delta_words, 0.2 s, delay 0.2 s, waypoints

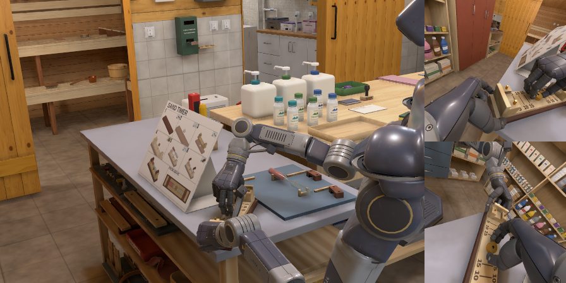R 31 643 1342, 0 100 0, -52 0 -85, 29, tips 15 25 124, 24 68 125, 6 69 126, -10 40 66, -21 39 59. L -11 667 1222, 24 64 73, 95 0 -32, 35, tips 15 -12 124, 15 -79 125, 6 -45 63, -10 -43 56, -22 -42 51. Base. Camera 1494, -1 31 95, 100 5 0

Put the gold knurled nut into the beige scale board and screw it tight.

R down 1 tipaway 0 close 9t500505500i500495500m500494499r500500499l500500500 L down 1 tipaway 0 close 15t499479497i502520497m500500500r500501500l501500500 B500500500
